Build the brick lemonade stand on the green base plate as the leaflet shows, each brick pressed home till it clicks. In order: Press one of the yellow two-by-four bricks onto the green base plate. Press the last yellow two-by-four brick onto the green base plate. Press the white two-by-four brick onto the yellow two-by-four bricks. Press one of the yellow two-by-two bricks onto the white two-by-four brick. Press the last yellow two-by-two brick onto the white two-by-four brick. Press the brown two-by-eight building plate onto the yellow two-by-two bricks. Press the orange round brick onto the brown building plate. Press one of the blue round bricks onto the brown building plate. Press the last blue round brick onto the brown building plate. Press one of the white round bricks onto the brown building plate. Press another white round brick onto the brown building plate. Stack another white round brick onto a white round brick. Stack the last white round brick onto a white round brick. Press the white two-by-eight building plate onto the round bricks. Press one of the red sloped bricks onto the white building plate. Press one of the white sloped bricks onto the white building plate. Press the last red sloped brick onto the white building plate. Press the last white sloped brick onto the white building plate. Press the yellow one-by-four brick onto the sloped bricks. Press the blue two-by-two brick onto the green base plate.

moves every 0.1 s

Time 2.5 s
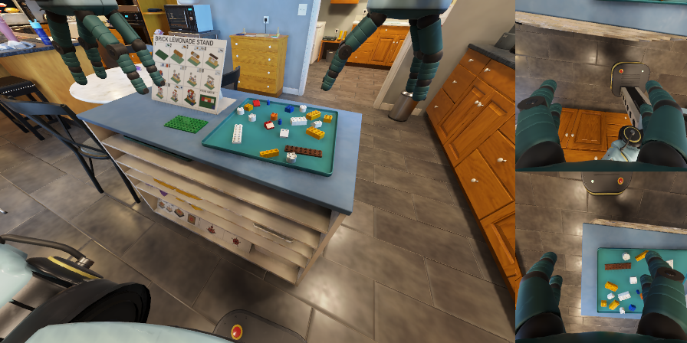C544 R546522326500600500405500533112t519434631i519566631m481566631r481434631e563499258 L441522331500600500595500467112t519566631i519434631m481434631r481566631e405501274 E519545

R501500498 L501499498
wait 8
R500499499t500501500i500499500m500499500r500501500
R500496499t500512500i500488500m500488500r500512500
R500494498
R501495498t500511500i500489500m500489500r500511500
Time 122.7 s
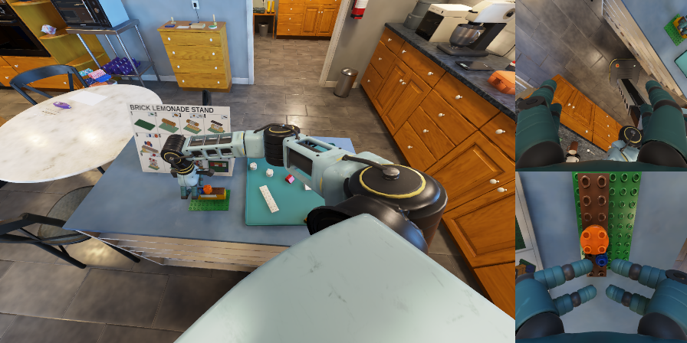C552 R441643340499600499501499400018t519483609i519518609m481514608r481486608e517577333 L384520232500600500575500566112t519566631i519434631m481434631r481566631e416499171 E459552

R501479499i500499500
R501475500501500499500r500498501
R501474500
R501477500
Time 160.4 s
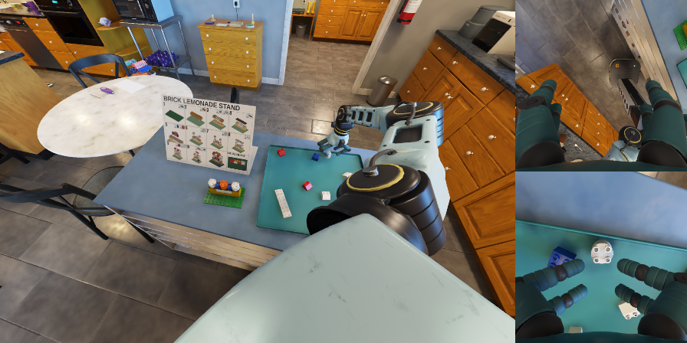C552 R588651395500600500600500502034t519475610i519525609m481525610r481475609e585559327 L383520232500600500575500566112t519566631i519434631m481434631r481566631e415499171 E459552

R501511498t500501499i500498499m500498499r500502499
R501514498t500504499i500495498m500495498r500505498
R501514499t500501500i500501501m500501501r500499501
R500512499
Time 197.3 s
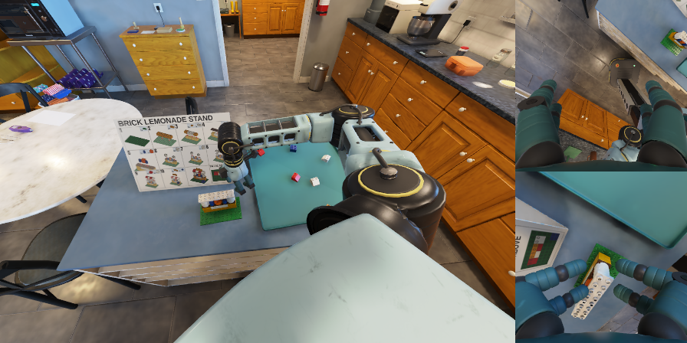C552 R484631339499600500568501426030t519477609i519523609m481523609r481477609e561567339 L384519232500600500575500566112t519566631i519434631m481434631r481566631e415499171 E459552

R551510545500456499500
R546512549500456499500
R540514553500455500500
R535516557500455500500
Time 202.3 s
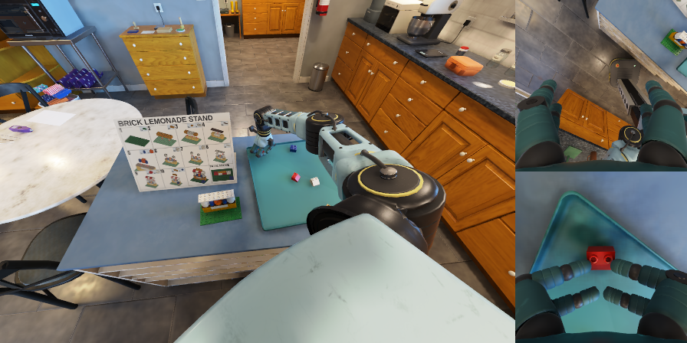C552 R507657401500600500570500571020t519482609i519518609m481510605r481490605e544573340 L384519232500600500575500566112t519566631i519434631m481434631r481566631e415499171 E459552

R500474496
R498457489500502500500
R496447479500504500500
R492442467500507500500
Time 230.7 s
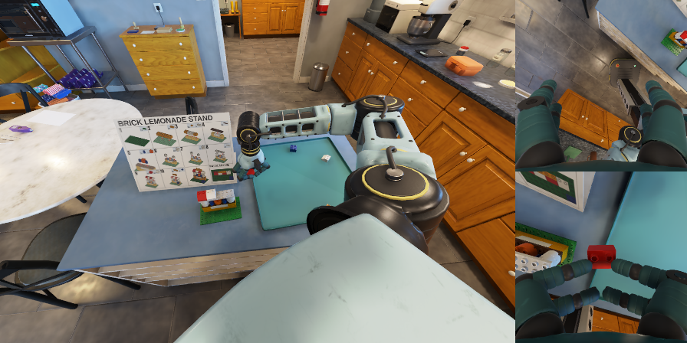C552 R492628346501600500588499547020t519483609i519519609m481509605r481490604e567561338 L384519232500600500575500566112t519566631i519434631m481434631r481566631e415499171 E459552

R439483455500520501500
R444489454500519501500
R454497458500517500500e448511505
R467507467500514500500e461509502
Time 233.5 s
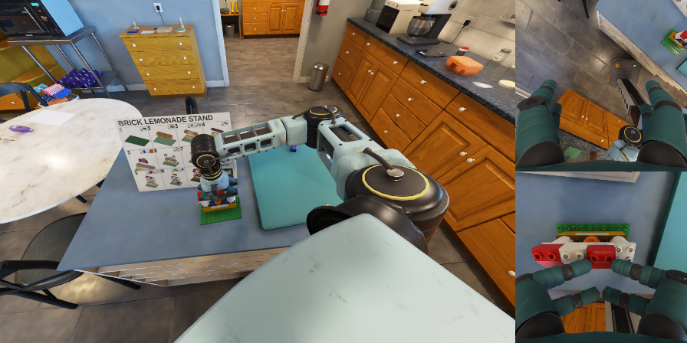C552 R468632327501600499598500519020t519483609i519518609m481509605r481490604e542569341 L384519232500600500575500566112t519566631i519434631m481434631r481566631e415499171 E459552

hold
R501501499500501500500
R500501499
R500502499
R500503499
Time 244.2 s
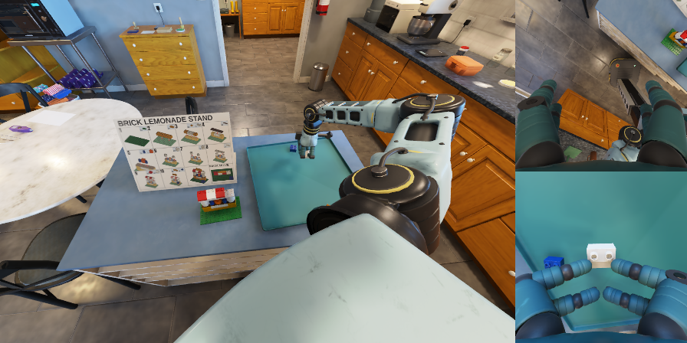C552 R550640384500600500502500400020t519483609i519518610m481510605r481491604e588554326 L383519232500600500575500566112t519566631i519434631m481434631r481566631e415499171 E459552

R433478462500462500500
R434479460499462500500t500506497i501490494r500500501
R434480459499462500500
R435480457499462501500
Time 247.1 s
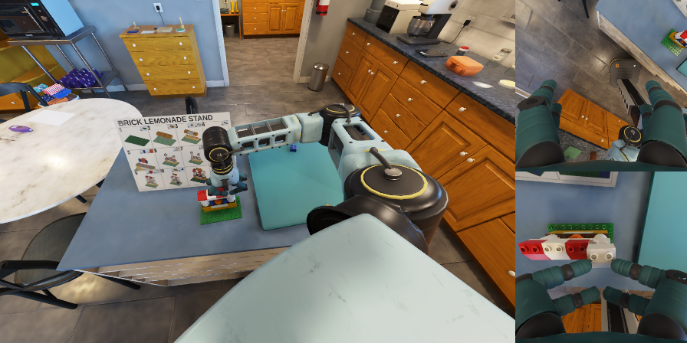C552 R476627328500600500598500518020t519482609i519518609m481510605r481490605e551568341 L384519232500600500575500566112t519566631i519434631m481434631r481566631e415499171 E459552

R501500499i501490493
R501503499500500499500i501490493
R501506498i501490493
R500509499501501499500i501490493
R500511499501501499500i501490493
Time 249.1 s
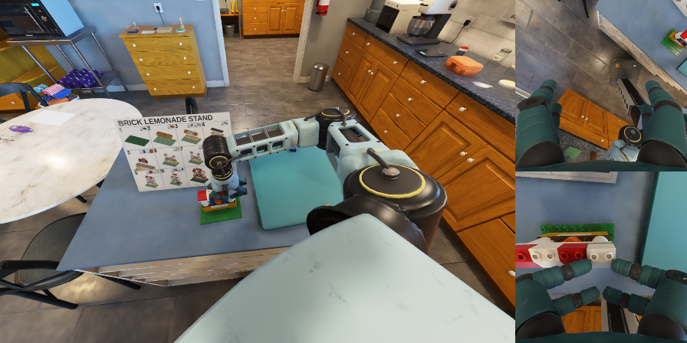C552 R476633328502600501599498517020t519483609i519519609m481510605r481490605e550570341 L384519232500600500575500566112t519566631i519434631m481434631r481566631e415499171 E459552

R500503500i502490493
Ri502489493
Rt500505498i502489493
Ri502489493
Ri502489493
Rt500504498i501492495
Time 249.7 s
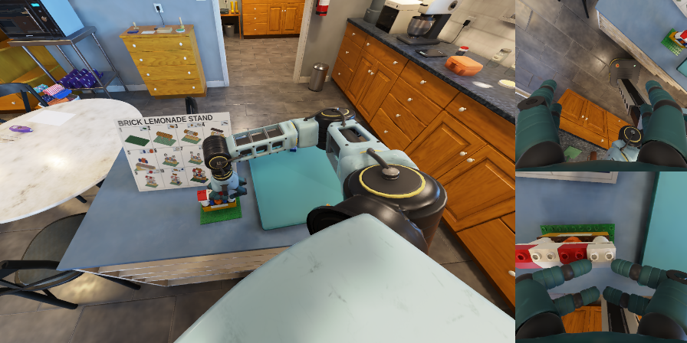C552 R475633328502600501599498517020t519482609i519518609m481510605r481490605e549570341 L383519232500600500575500566112t519566631i519434631m481434631r481566631e415499172 E459552

R501500499t500502499i501498499
R501497499t500499500i500502501m500501500r500499500
R501496499t500497499i500504500m500503500r500497500
R502494500t500495499i500506500m500506500r500494500
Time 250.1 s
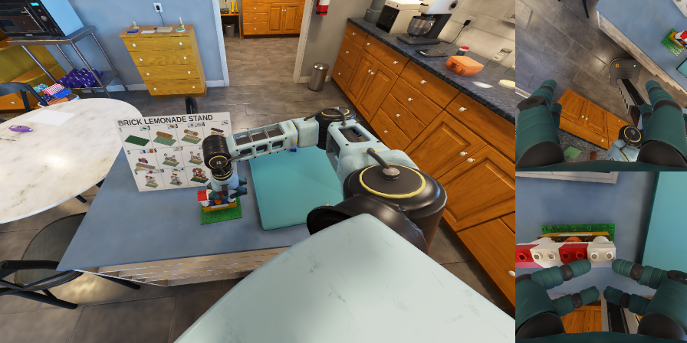C552 R476632327502600501599498517023t519481609i519520609m481511605r481489605e550570340 L384519232500600500575500566112t519566631i519434631m481434631r481566631e416499171 E459552

R504492500499500501500t500494500i500505500m500511502r500488502
R508491501499500502500m500511503r500489503
R514493504m500509503r500491503
R519497506m500506503
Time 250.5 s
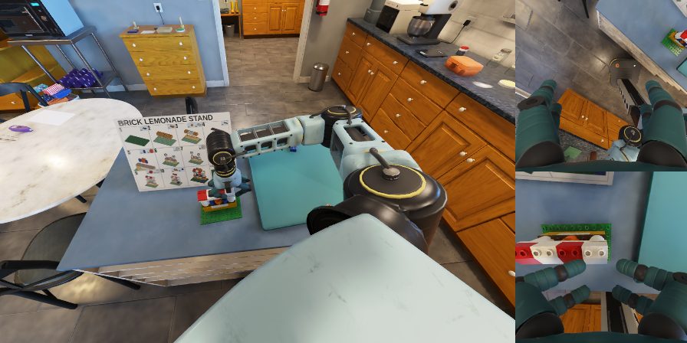C552 R478630328500600500599500517032t519476609i519524609m481522608r481478608e553569341 L384519232500600500575500566112t519566631i519434631m481434631r481566631e416499171 E459552

R516503505
R510507503r500498501
R505510501
R502511500
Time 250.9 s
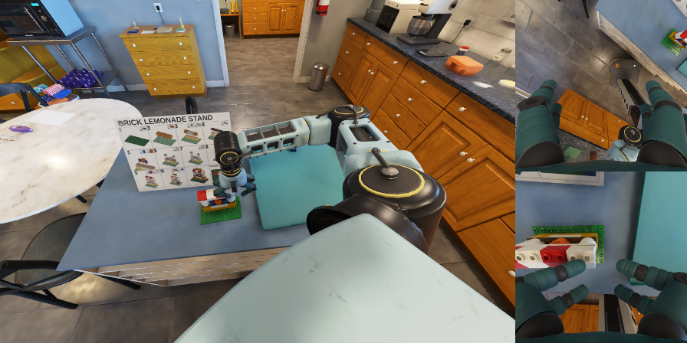C552 R481632330500600500599500517032t519476609i519524609m481524609r481476609e557568340 L384519232500600500575500566112t519566631i519434631m481434631r481566631e415499171 E459552

R501512499
R501512499
Rt500498502
R501508499
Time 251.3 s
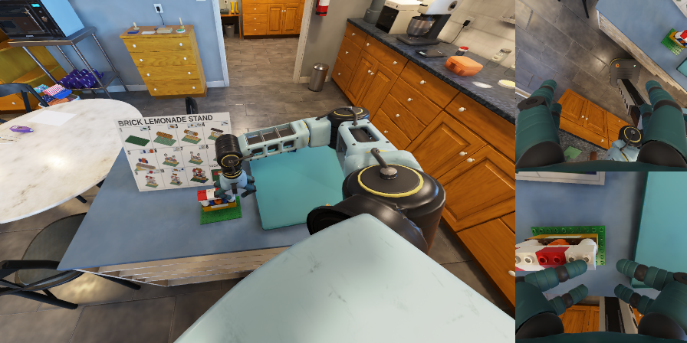C552 R481634330499600501599501517030t519478607i519524609m481524609r481476609e557569340 L383519232500600500575500566112t519566631i519434631m481434631r481566631e415499172 E459552

Rt500497503
hold
Rt500496503
Rt500495504
R502505500t500497503i500499500m500499500r500501500
R502501500
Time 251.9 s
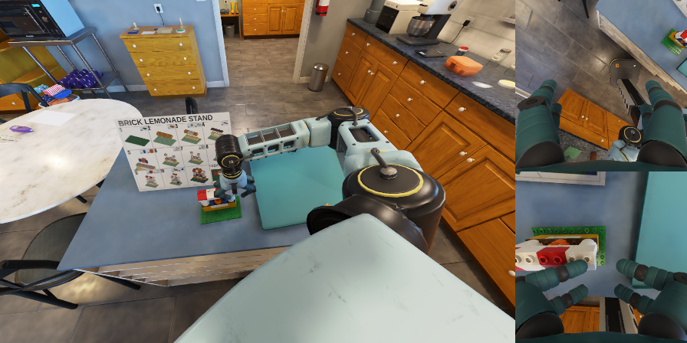C552 R481634330498600501599501517030t519478607i519524609m481524609r481476609e557569340 L383519232500600500575500566112t519566631i519434631m481434631r481566631e415499172 E459552

R503498500
R503495500t500497504
R506491501499501499500
R510485503499503499500
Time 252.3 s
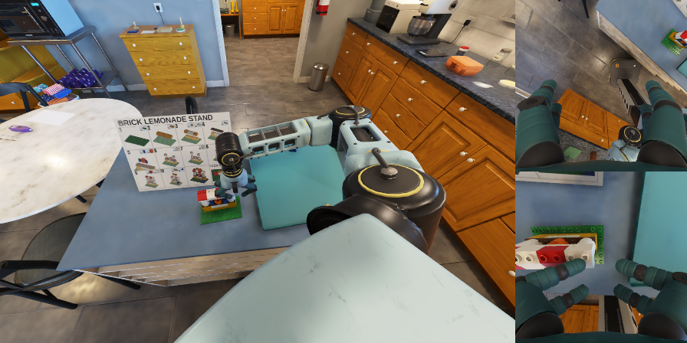C552 R482632330500600500599500517032t519475611i519523609m481523609r481477609e558568340 L384519232500600500575500566112t519566631i519434631m481434631r481566631e415499171 E459552

R523484507499508499500
R540489511500514500500t499501499
R557496513500518500500t500502498
R569502512500520500500
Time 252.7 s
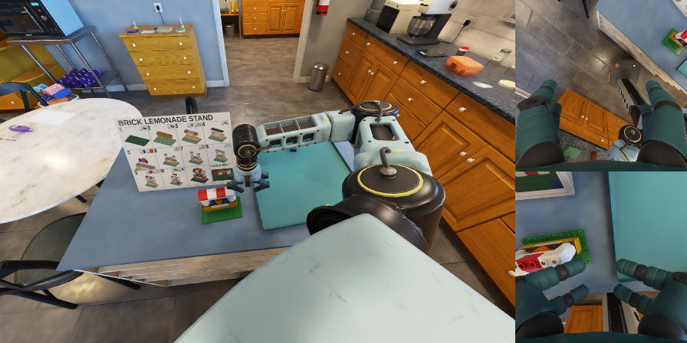C552 R495629333499600500600501501031t519476610i519523609m481523609r481477609e569564337 L384519232500600500575500566112t519566631i519434631m481434631r481566631e416499171 E459552

R574505510500521499500
R576508506500521499500
R576510502500521499500
R576511497500520499500
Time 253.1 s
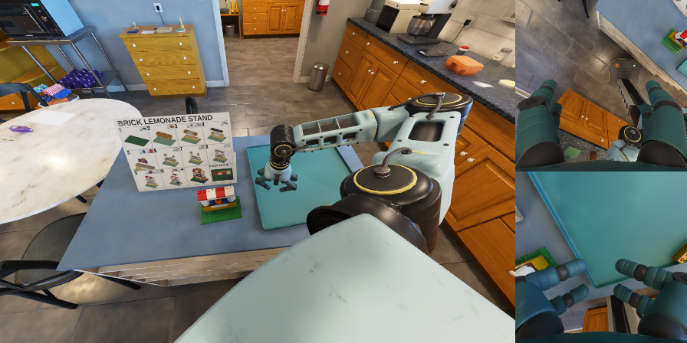C552 R519632336499600501597501478030t519477609i519523609m481523609r481477609e589553325 L383519232500600500575500566112t519566631i519434631m481434631r481566631e415499171 E459552

R576513493499520499500
R575515489499520500500e533460449
R574517485500520500500e524464451
R573519482500521500500e518468454
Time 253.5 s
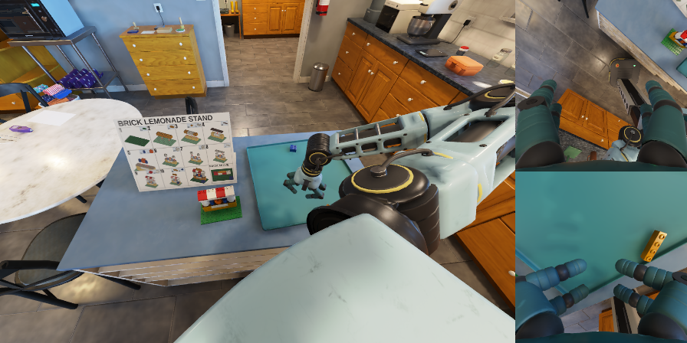C552 R544637332499600500590501456030t519477609i519523609m481523609r481477609e600539309 L383519232500600500575500566112t519566631i519434631m481434631r481566631e415499171 E459552

R568522479500520499500e512473462
R561525477500519499500
R549527479500516499500
R535527483500513499500
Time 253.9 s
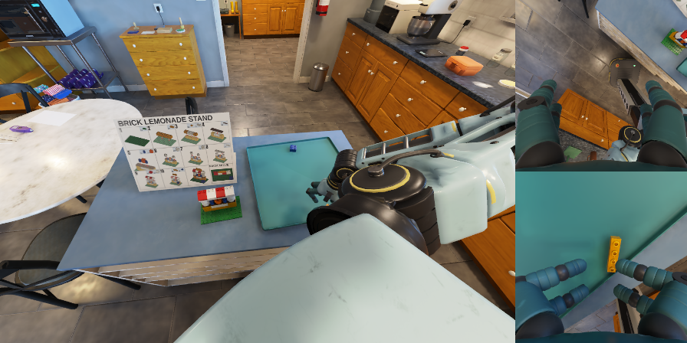C552 R563646326500600500579500438030t519477609i519523609m481523609r481477609e603532298 L383519232500600500575500566112t519566631i519434631m481434631r481566631e415499172 E459552

R521521489
R510513494500504500500
hold
hold
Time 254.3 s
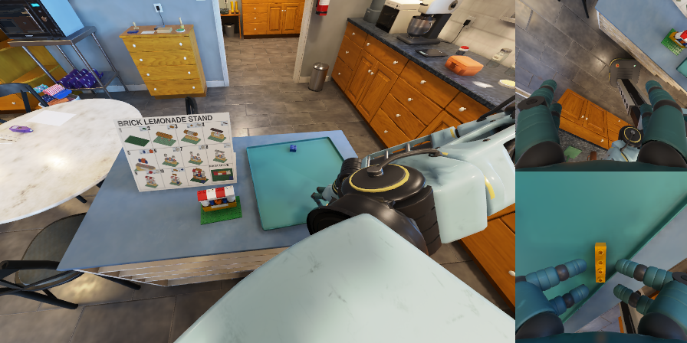C552 R567650324500600500576500434030t519477609i519523609m481523609r481477609e603533299 L383519232500600500575500566112t519566631i519434631m481434631r481566631e415499171 E459552

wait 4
R499500499
hold
hold
hold
R499503499500501500500t500505500i500495500m500495500r500505500
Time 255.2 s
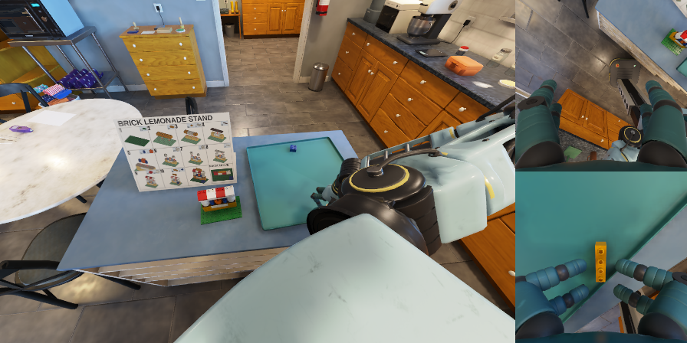C552 R566650324500600500576500435030t519477609i519523609m481523609r481477609e603533299 L383519232500600500575500566112t519566631i519434631m481434631r481566631e415499171 E459552

R499507499
R499512499t500505500m500495500r500505500
R499514499t500505500i500495500m500495500r500505500
R499514499t500501499i500499499m500498499r500501499
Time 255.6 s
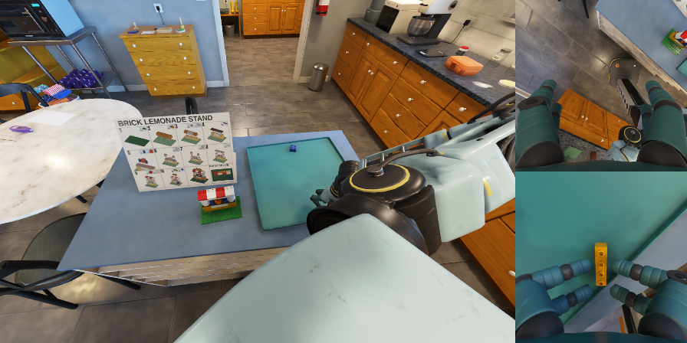C552 R566653323500600500575500434019t519483609i519518609m481518609r481482609e603535301 L383519232500600500575500566112t519566631i519434631m481434631r481566631e415499171 E459552

R500512499500500499500t500503498i500496498m500496498r500504498
R500508499t500501499i500499499m500499499r500501499
Rt500503498i500496498m500496498r500504498
R500501499500500500500t500504498i500494497m500494497r500506497
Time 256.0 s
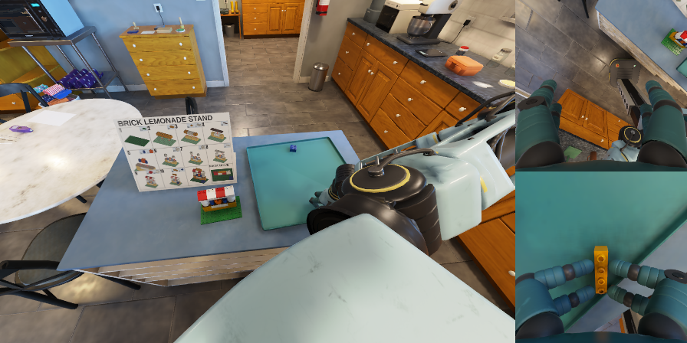C552 R566657323501600500575500434015t519485608i519516607m481515608r481484608e602538304 L383519232500600500575500566112t519566631i519434631m481434631r481566631e415499171 E459552

Rt500500501i500500501m500499501r500501501
Rt500501500i500498500m500497500r500503500
Rt500498502i500503503m500503503r500497503
Rt500504501i500497502m500497502r500503502
R500501500m500497502r500503502
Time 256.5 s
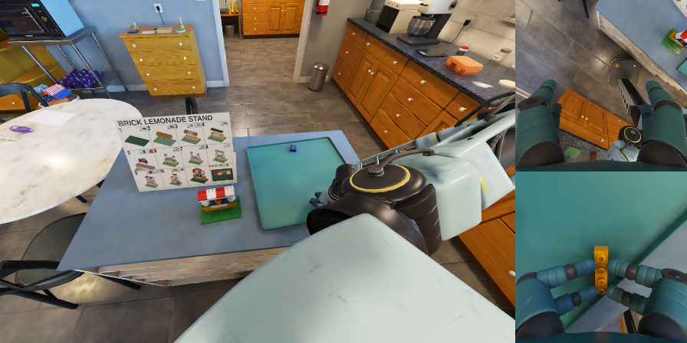C552 R566657323500600500575500434009t519488609i519513608m481512609r481487609e602538304 L383519232500600500575500566112t519566631i519434631m481434631r481566631e415499171 E459552

Ri500496501m500496501r500504501
Rt500505500i500495500m500495500r500505500
Rt500501500i500499499m500498499r500502499
Rt500503497i500496496m500495496r500505496
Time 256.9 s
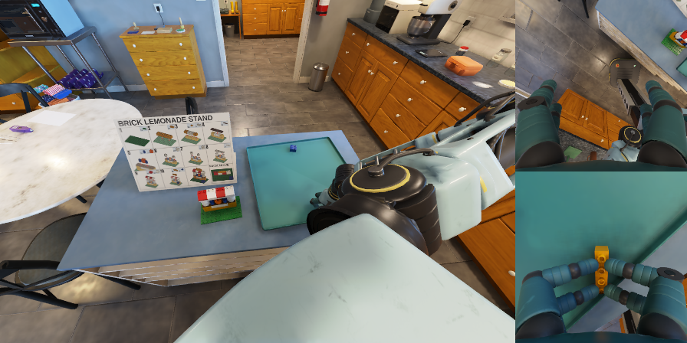C552 R566657324500600500575500434006t519490610i519512610m481511610r481489610e602538304 L383519232500600500575500566112t519566631i519434631m481434631r481566631e415499172 E459552

Rt500505495i500493493m500492493r500507493
Ri500492493m500491493r500508493
Ri500492494r500508494
Rm500491494
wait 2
R497489501500501500500
R491477504500503500500
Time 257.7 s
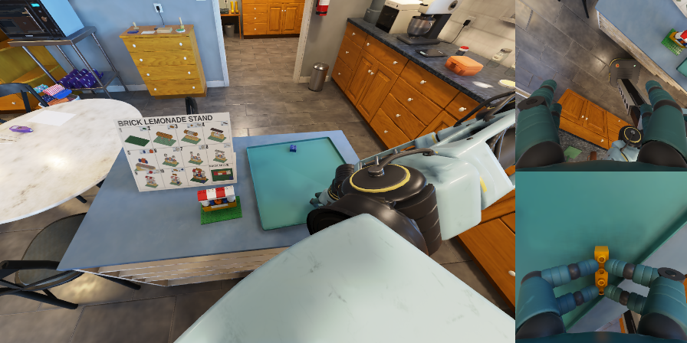C552 R566656324500600500575500434006t519490609i519511609m481511609r481489609e602537304 L383519232500600500575500566112t519566631i519434631m481434631r481566631e415499171 E459552

R474469510500506500500
R456467516500510500500
R440468521500512501500
R431469522500513500500
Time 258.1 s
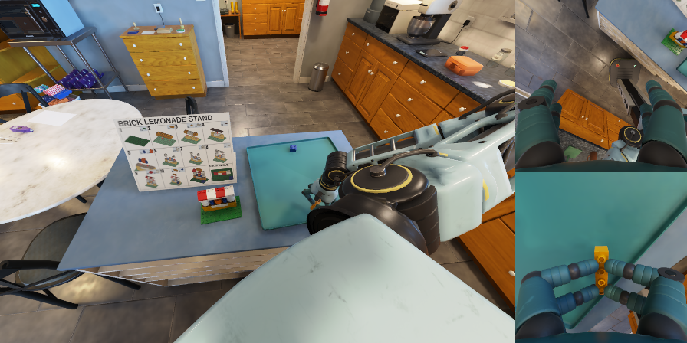C552 R554646328500600500568500427005t519490609i519511609m481511610r481490609e602537304 L383519232500600500575500566112t519566631i519434631m481434631r481566631e415499172 E459552

R427470520500513500500
R425471518500513500500
R423472515501513501500
R422472512501513501500
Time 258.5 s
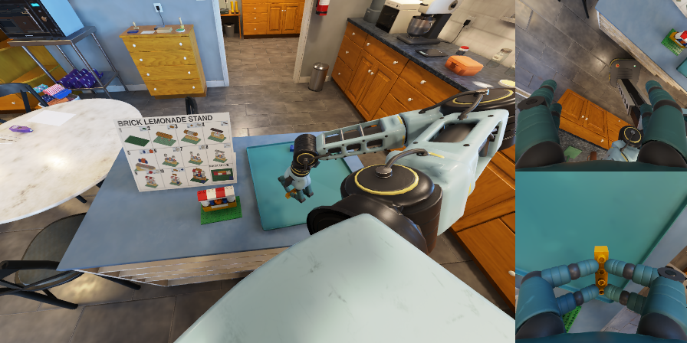C552 R530637335500600500557499418005t519490609i519511609m481511610r481490609e596547317 L383519232500600500575500566112t519566631i519434631m481434631r481566631e415499171 E459552

R422474508500513500500
R421475505500512500500
R421476501500512501500e436525542
R420477499501512501500e430517538
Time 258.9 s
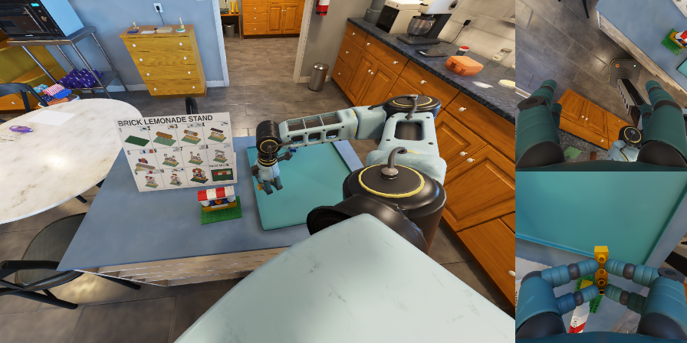C552 R505629337501600499545499411005t519490609i519511609m481511610r481490609e579558332 L383519232500600500575500566112t519566631i519434631m481434631r481566631e415499171 E459552

R420479495501513501500e426513532
R421482493501513500500
R424487489500514501500
R430494487500513501500
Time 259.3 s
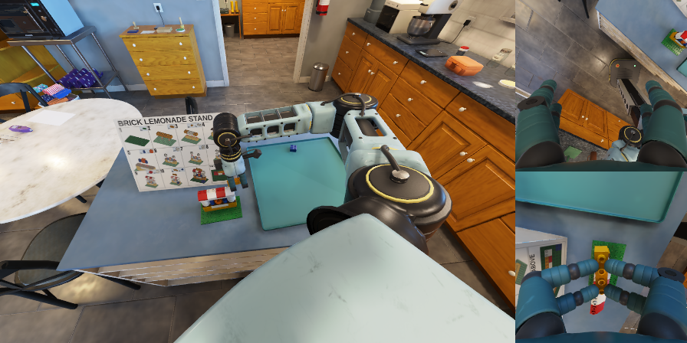C552 R479623336501600499531499405005t519490609i519511609m481511610r481490609e554562342 L384519232500600500575500566112t519566631i519434631m481434631r481566631e415499171 E459552

R445503488501511501500
R462510490501508501500
R479510494501505501500
hold
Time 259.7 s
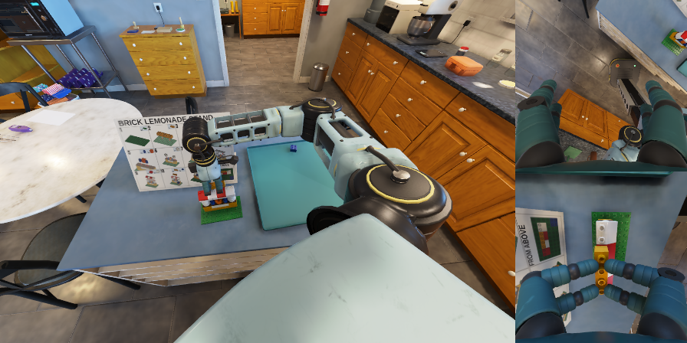C552 R463624333501600500520500402005t519490609i519511609m481511610r481490609e539565342 L384519232500600500575500566112t519566631i519434631m481434631r481566631e416499171 E459552

hold
hold
R501500499500500501500
R501500499
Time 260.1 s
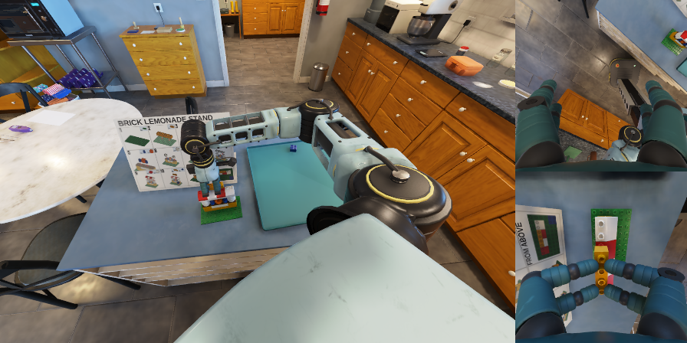C552 R462625332500600500519500402005t519490609i519511609m481511610r481490609e538565342 L384519232500600500575500566112t519566631i519434631m481434631r481566631e415499171 E459552

R501501500499500501500
R503503501497500502500
R503505501
R503507500
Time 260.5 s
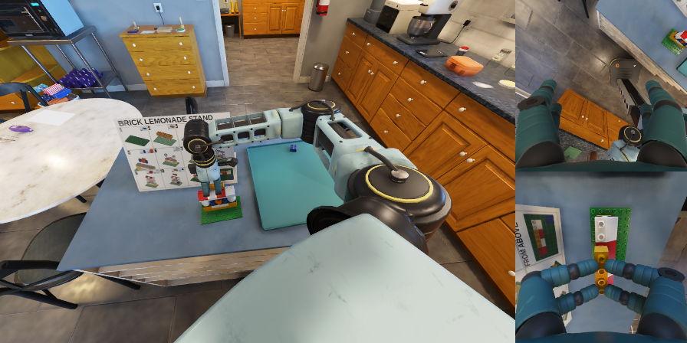C552 R463626333498600498519498402005t519490609i519511609m481511610r481490609e539566342 L384519232500600500575500566112t519566631i519434631m481434631r481566631e416499171 E459552

R502506500499501501500
hold
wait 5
R502499499
hold
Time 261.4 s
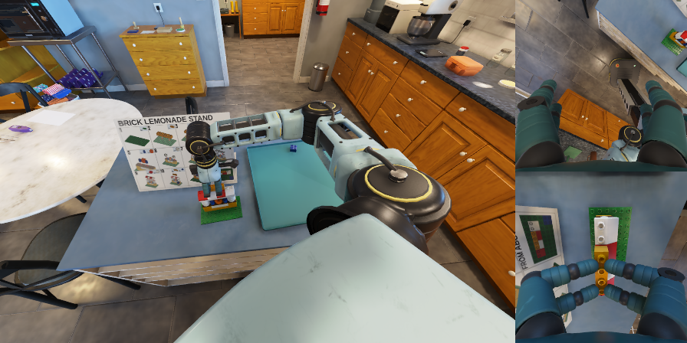C552 R463627333498600497519497402005t519490609i519511609m481511610r481490609e540567342 L384519232500600500575500566112t519566631i519434631m481434631r481566631e416499171 E459552

hold
Rt500504497m500490492
hold
hold
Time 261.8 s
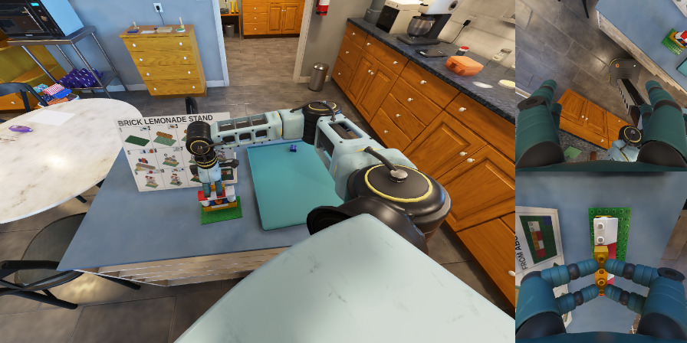C552 R463627333498600497519497402005t519489609i519511609m481511609r481489609e540566342 L384519232500600500575500566112t519566631i519434631m481434631r481566631e416499171 E459552

R500500500500499500500
R500501500
R500502499
R501503499
R501505499
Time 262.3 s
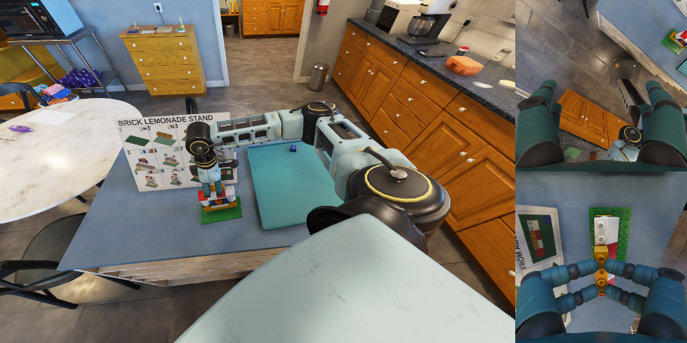C552 R463628333498600497519497402005t519489609i519511609m481511609r481489609e540567342 L384519232500600500575500566112t519566631i519434631m481434631r481566631e416499171 E459552

R501506499
R501508499
R501510500
R501509500
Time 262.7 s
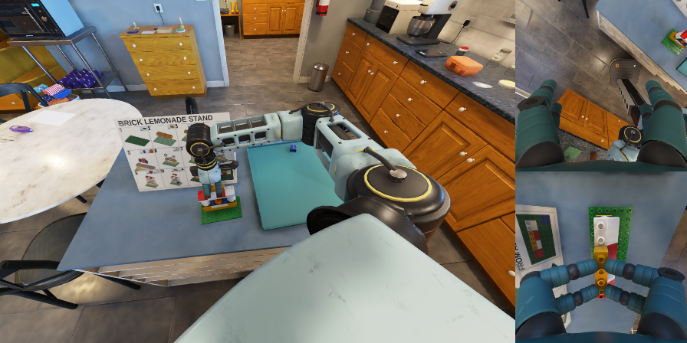C552 R462629333498600497519498402006t519489608i519511608m481511609r481489609e539567342 L384519232500600500575500566112t519566631i519434631m481434631r481566631e415499171 E459552

hold
hold
hold
R501504500t500503499i500494497m500493495r500506497
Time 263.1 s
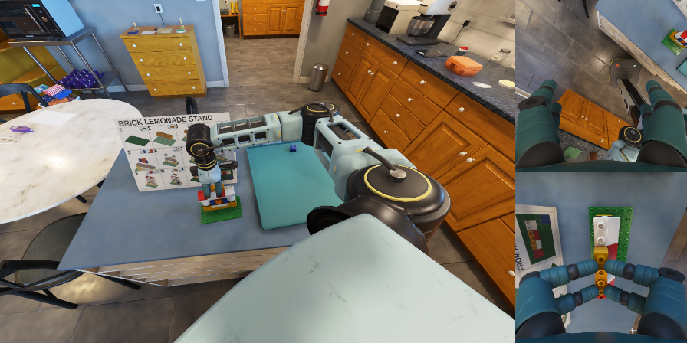C552 R462629333498600497519498402006t519489608i519511608m481511609r481489608e539567342 L383519232500600500575500566112t519566631i519434631m481434631r481566631e415499172 E459552

R501500500t500501500i500498499m500498499r500502499
R501498500t500499500i500501500m500501500r500499500
R501497500t500496500i500503500m500503500r500496500
R501495500t500494500i500506500m500506500r500494500
